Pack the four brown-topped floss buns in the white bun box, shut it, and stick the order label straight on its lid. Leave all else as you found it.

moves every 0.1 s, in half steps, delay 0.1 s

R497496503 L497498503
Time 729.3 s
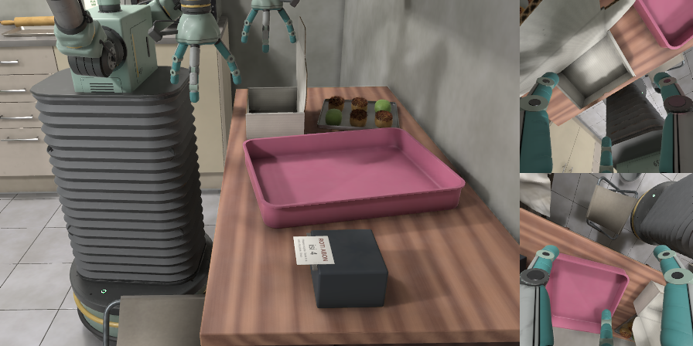C528 R466572493500600500508500600142t500418647i571541647m429541647e396504485 L503569585500600500492500400142t500582647i571459647m429459647e475522649

B500501497
B500504489
B500509477
B500515464
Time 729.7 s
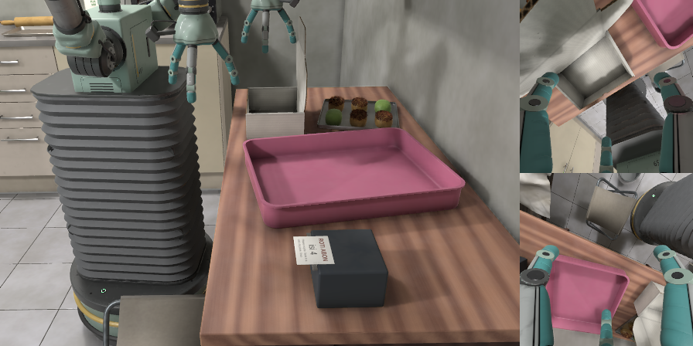C528 R464572492500600500510500599142t500418647i571541647m429541647e395504485 L503569583500600500490500401142t500582647i571459647m429459647e476522648

R497496506 B500519453
B500523443
B500526435
B500529427
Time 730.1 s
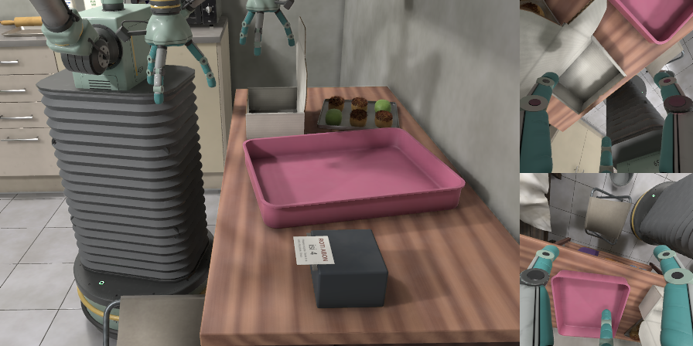C528 R449572490500600500524500597142t500418647i571541647m429541647e381504492 L500569575500600500476500403142t500582647i571459647m429459647e481522644

B501530421
B501532418
B501533416
B501533416
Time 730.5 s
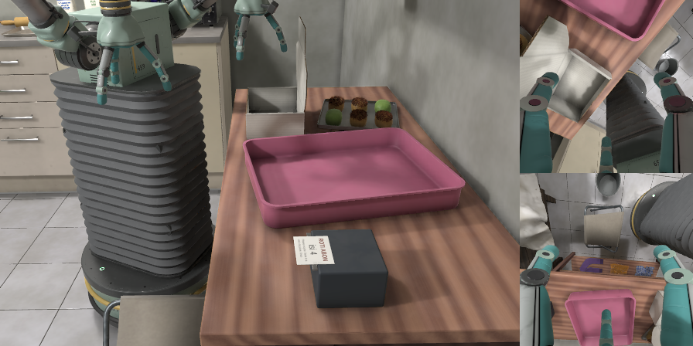C528 R427572490500600500542500591142t500418647i571541647m429541647e358504506 L493569564500600500458500409142t500582647i571459647m429459647e489522633

B501533417
B501531421
B500529427
B500526434
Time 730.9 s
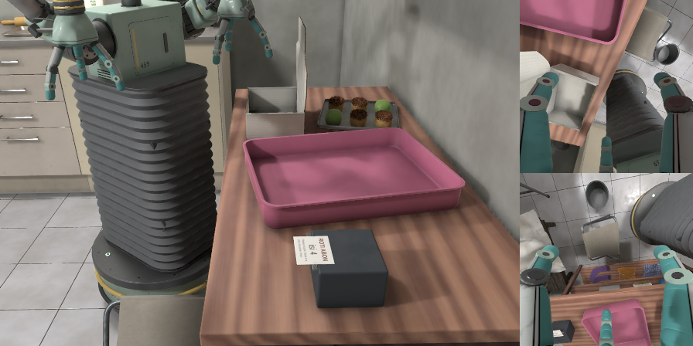C528 R399572497501600500564500577142t500418647i571541647m429541647e339504528 L482569551500600500436500423142t500582647i571459647m429459647e495522621

B500523443
B500519452
B500514464
B500509475
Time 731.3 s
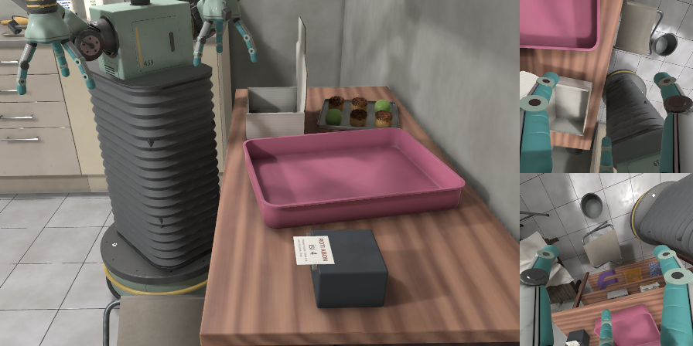C528 R383572505501600500575500566142t500418647i571541647m429541647e327504546 L473569545500600500425500434142t500582647i571459647m429459647e497522611

B500505488
hold
hold
hold
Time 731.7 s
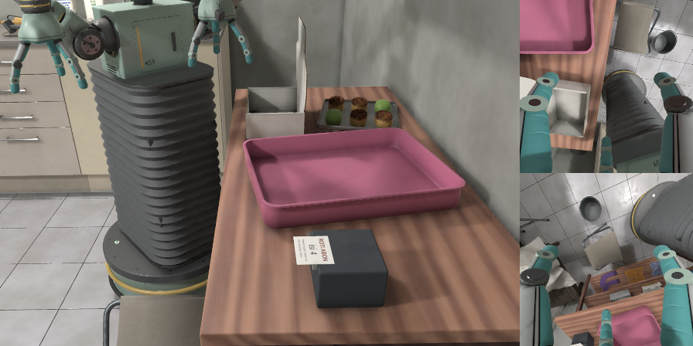C528 R380572506501600500577500564142t500418647i571541647m429541647e325504551 L471569544500600500423500436142t500582647i571459647m429459647e498522608

R500504511500500489500 L511494531t500498500i498501500m502501500
R501514518499500476500 L524492558t500490500i491505500m509505500
R501524527497498463500 L536488591499498501500t500488500i490506500m510506500
R501528533497498458500 L541486609499496501500t500489500i490506500m510506500
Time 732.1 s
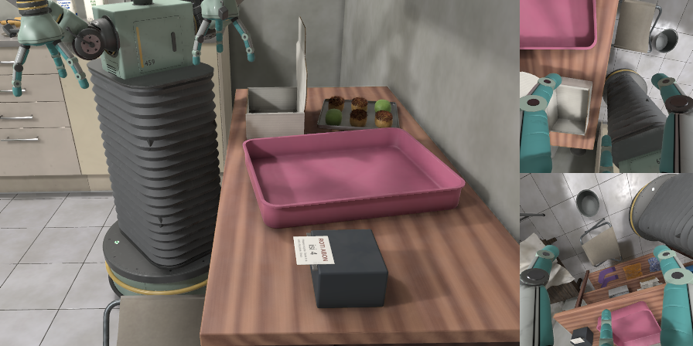C528 R380574507509600500577493564142t500418647i571541647m429541647e321507551 L474569549500600500423500436135t500576647i565462647m435462647e501521612

R504532533497498455500 L545484622499496501500t500493500i491505500m509505500
R508536531500500455500 L549486626499496501500t500494500i490506500m510506500
R514540528502498453500 L549488626499496501500t500495500i490506500m510506500
R524544527503498455500 L549490626497496500500t500494500i490505500m510505500
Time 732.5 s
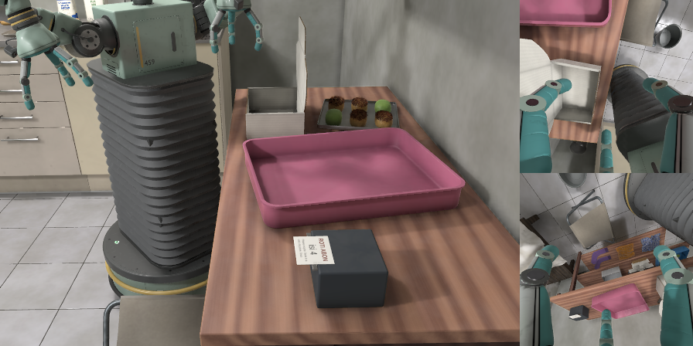C528 R381579512532595499573476565142t500418647i571541647m429541647e303523552 L481567567500600499424499435113t500566647i555468647m445468647e515520629

R540550523507496456500 L548490627497496500500t500493500i490506500m510506500
R557554520510494459500 L546490626497496500500t500492500i496502500m504502500
R568548517513494468500 L541490615496496501500t500492500i496502500m504502500
R575540519513494476500e523604441 L535494598497496500500t500492500i498501500m502501500
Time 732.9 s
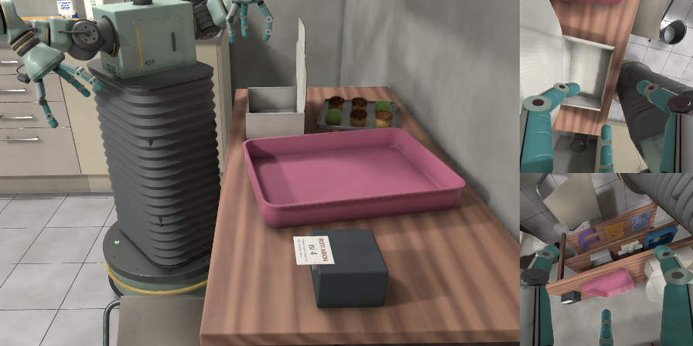C528 R390589516559581504560453565142t500418647i571541647m429541647e294545549 L490565591499600496426497433090t500557647i544474647m456474647e525522650

R575530519513494484500 L529494586497496500500t500500499i495503500m505503500
R566520521510496496500e572690411 L527496575t500502500i499501500m501501500
R555504524506498506500e598678411 L522496568499496501500t500499500i499501500m501501500
R551492528503502514500e611630418 L521496564t500485499i485509497m515509497
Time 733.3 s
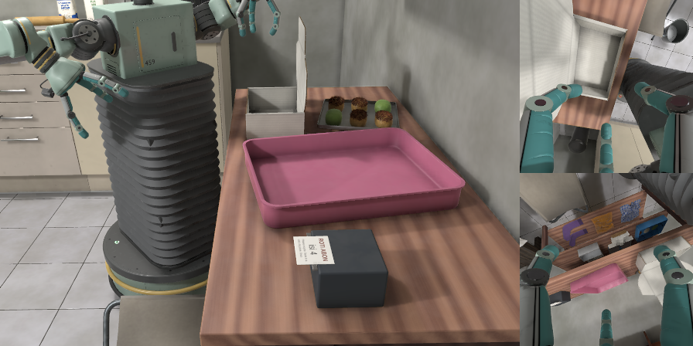C528 R401594519565575511554444563142t500418647i571541647m429541647e300567538 L495565604499600494427495431084t500554646i541476647m459476647e529524667

R549486533501502518500e613570427 L521496561497496500500t500498500i501500500m499500500
R552484536500502525500e625530427 L527496575496496499500t500496500i498501500m502501500
R556480537498500533500e637500426 L534498593494496500500t500503500i508495501m492495501
R561474536497498540500e647462427 L545498610493494501500
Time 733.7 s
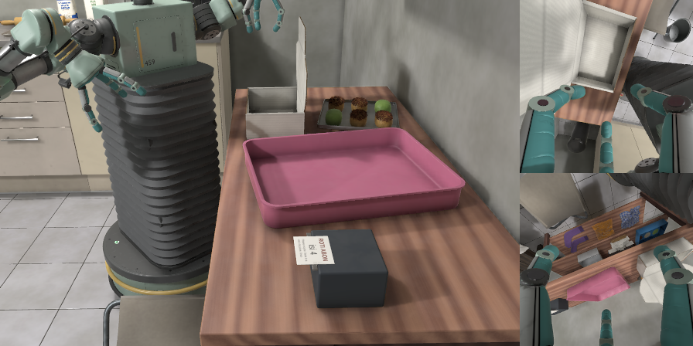C528 R411592524556582512561450562142t500418647i571541647m429541647e319585524 L500564617500600492429494430074t500548647i538478647m462478647e530527679

R559472534496498544500e642434438 L558502618492494503500
R554472531493500547500e633416452 L573510611490494501500
R547472530491500545500 L592516589492496503500
R540476528491500542500 L607522565493496501500
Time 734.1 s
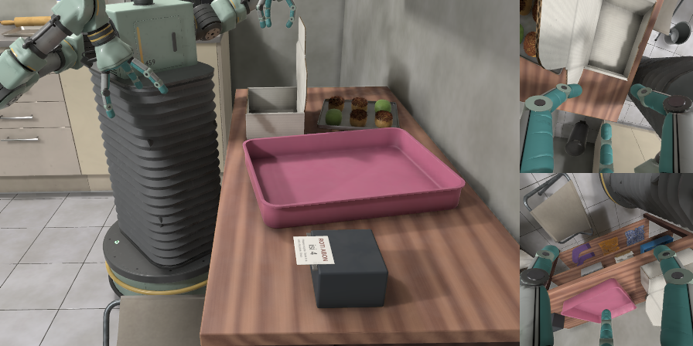C528 R421589530532594510571469563142t500418647i571541647m429541647e344576513 L511565636499599486432489428081t500548646i542476647m458476647e529538701

R530480524491500537500 L619528546493498501500
R520486517493500527500 L622532532494498500500
L622536520
L619546506500498500500
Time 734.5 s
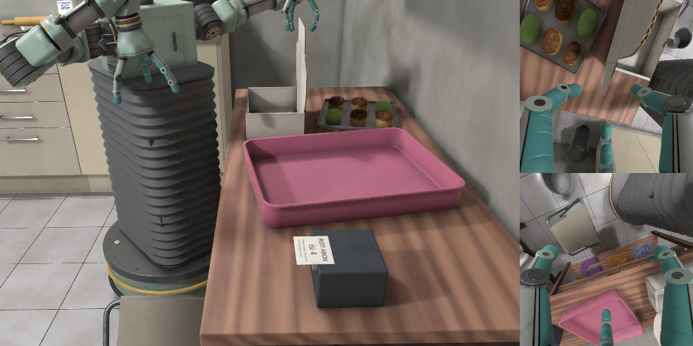C528 R426586534511599505576488564142t500418647i571541647m429541647e360563510 L531571644497598482433484428081t500548646i542476647m458476647e528549713

R497498500500500500500 L610560489504500499500
L600574473507500499500
R497498500 L591584461510500496500
L584590454511500497500
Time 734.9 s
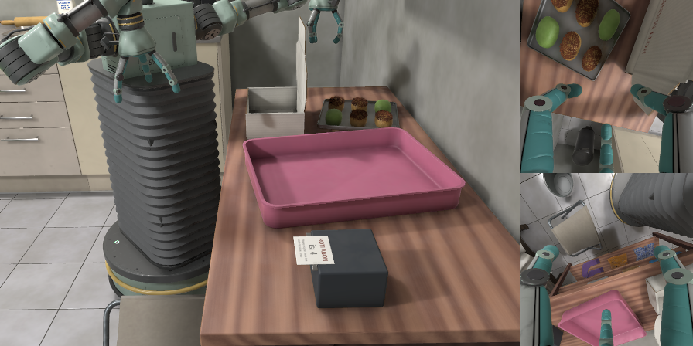C528 R426586534510599505576489564142t500418647i571541647m429541647e362561510 L551582642496599484433486427081t500548646i542476647m458476647e529553712

L577594452511500497500
L571596449510500496500
L569598448510500496500
L564600448509500494500
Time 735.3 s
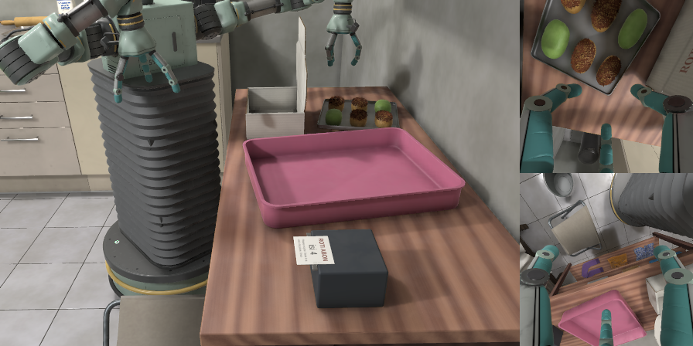C528 R426586534510599505576489564142t500418647i571541647m429541647e362561510 L563597636497599490433491426081t500548646i542476647m458476647e533553703

L561600451507500496500
L550592456507500496500e520518427
L538578465506502497500
L524554476
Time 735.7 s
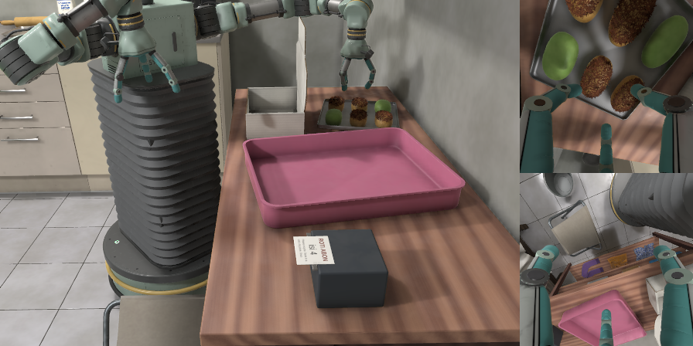C528 R426586534510599505576489564142t500418647i571541647m429541647e362561510 L576616627499600497433497426081t500548646i542476647m458476647e538556690

L511528486
L503508494500500497500
L499498499
hold
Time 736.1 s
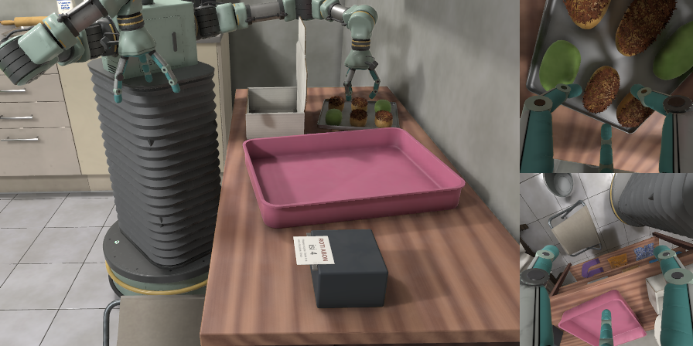C528 R426586534510599505576489564142t500418647i571541647m429541647e362561510 L578622624499600498433498426081t500548646i542476647m458476647e539558684

hold
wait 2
L496494501
R496496501 L494492500
hold
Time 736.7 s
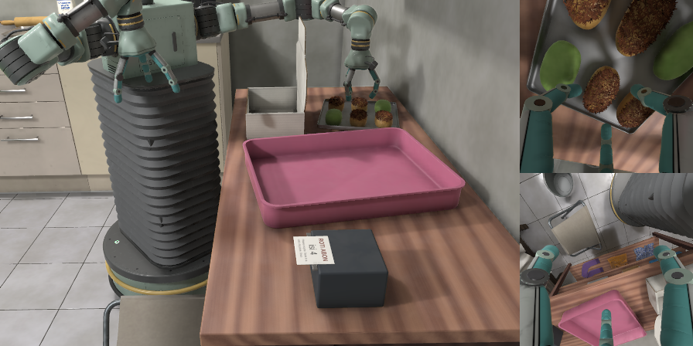C528 R426586534510599505576489564142t500418647i571541647m429541647e362561510 L578622624500600498433498426081t500548646i542476647m458476647e539558684

hold
hold
L500518500503494500500
L503536500503488500500
L501550501503488500500
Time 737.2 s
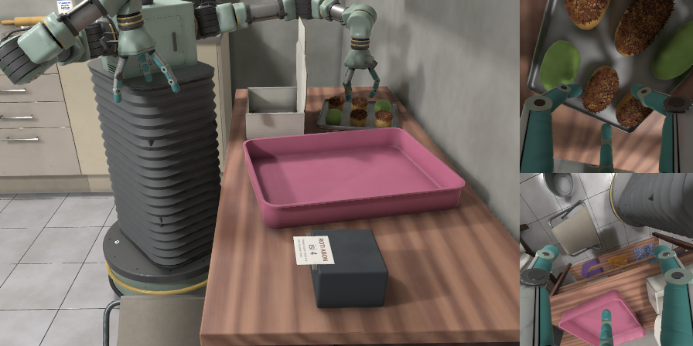C528 R426585534510599505576489564142t500418647i571541647m429541647e362561510 L578622624500600498433498426081t500548646i542476647m458476647e539558684

L500544500
L499528501
L497512500
hold
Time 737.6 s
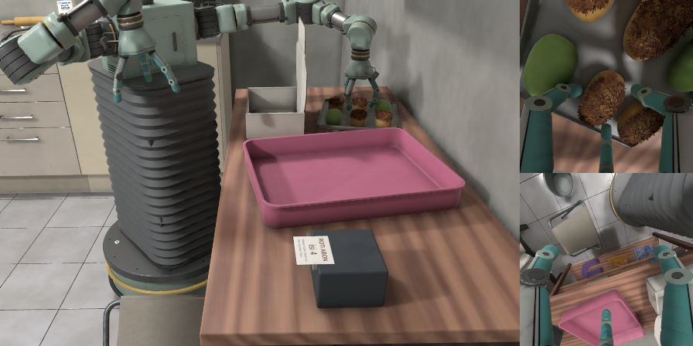C528 R426585534510599505576489564142t500418647i571541647m429541647e362561510 L579631624500600499437499422081t500548646i542476647m458476647e540562683

L496498501
hold
Lt500496500i496502500m504502500
Lt500488500i490506500m510506500
Lt500488500i490506500m510506500
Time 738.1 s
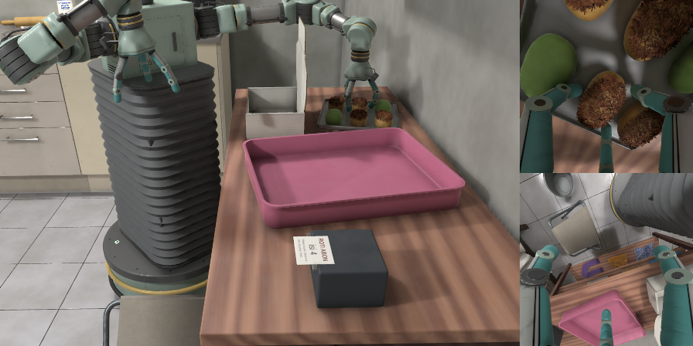C528 R426585534510599505576489564142t500418647i571541647m429541647e362561510 L579631624500600499437499422080t500548646i542476647m458476647e540562683

Lt500488500i490506500m510506500
Lt500499500i498501500m502501500
Lt500499500i498502499m502501499
Lt500499500i497502499m502501499
hold
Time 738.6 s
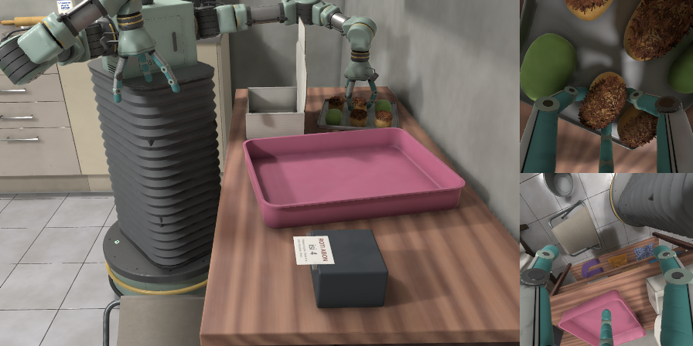C528 R426585534510599505576489564142t500418647i571541647m429541647e362561510 L579631624500600499437499422058t500537647i532481647m468481647e540562683

hold
Li498501500m502501500
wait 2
L497468503
L493440507501498501500t500498500
L480414525503500503500
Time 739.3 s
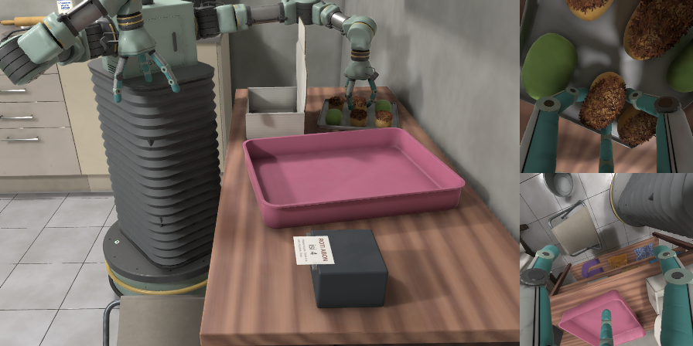C528 R426585534510599505576489564142t500418647i571541647m429541647e362561510 L579630624500600499437499422055t500535647i531482647m470482646e540562683

L464408547504500507500
L447412569504502510500i498501500m502501500
L437420585504500513500
L429432593501502513500
